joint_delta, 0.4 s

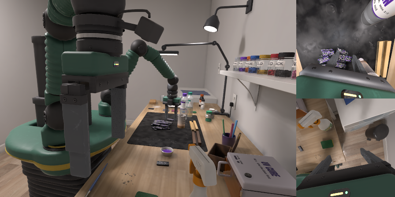R joints 36 13 -7 78 2 88 -43, 374 -473 274, 0 0 -100, 0 -100 0, 110. L joints 14 25 -26 110 14 48 31, 391 432 41, -1 1 -100, 98 -21 -1, 49. Torso joints 477. Base. Camera 504 -711 407, -23 95 -20, 97 24 2

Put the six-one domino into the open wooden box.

R499501500499500500501500 L429372508544422551498490 B500500500
